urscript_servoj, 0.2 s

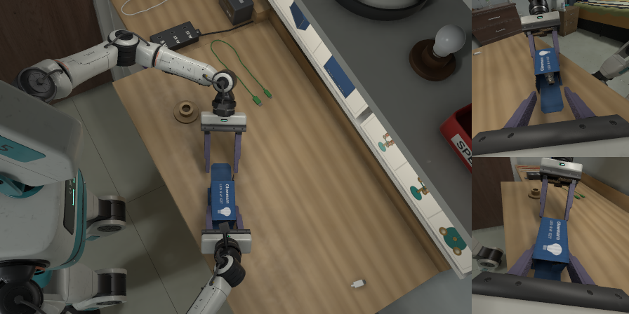R joints 70 37 -86 88 -67 44 -54, 506 4 28, 5 76 -65, 100 -6 0, 68. L joints 55 44 -57 77 -68 74 -75, 513 133 40, -5 -77 -64, -100 7 0, 72. Torso joints 272. Base. Camera 374 -364 1373, 13 37 -92, 99 -9 10
servoj([1.2149, 0.6432, -1.5013, 1.5277, -1.1704, 0.7702, -0.9492]) # right
rq_move(120) # right
servoj([0.9569, 0.7663, -0.9948, 1.3436, -1.1793, 1.2922, -1.3059]) # left
rq_move(111) # left
set_torso([0.272])
set_base([0.000, 0.000, 0.0000])

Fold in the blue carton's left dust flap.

servoj([1.2138, 0.6422, -1.5021, 1.5265, -1.1706, 0.7704, -0.9495]) # right
rq_move(132) # right
servoj([0.9525, 0.7514, -1.0027, 1.3781, -1.1965, 1.2623, -1.2673]) # left
set_base([0.000, 0.000, 0.0003])
